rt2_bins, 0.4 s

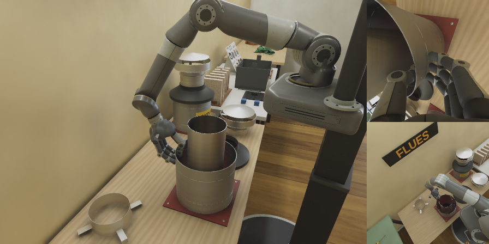R 465 247 185, -43 -17 -89, 83 31 -46, 0, tips 0 -12 175, 30 9 177, 0 11 178, -30 6 176. Camera -60 932 809, 51 -72 -47, -82 -58 0

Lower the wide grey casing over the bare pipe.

0 128 128 126 130 123 128 255 128 110 139 128 138 133 128 140 134 128 136 132
